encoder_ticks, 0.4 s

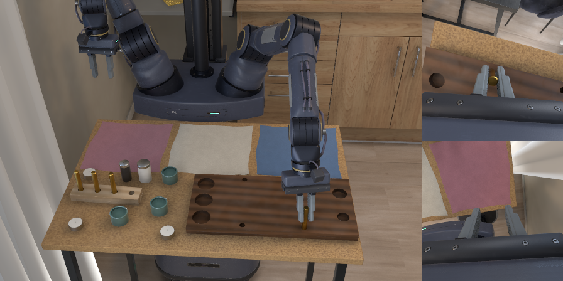R joints -15 -15 -7 121 -24 73 20, 291 -264 237, 9 -1 -100, -10 -100 0, 40. L joints 11 54 2 55 -27 49 10, 696 340 71, 34 6 -94, 17 -99 0, 13. Torso joints 571. Base. Camera 1626 215 1026, -79 -9 -61, -9 100 -3
1878,1873,1969,3428,1778,2880,2271,40,2175,2663,2076,2679,1736,2602,2167,13,571,0,0,2048

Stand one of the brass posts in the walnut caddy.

1878,1873,1969,3428,1778,2880,2271,40,2175,2664,2077,2678,1736,2604,2167,28,571,0,0,2048
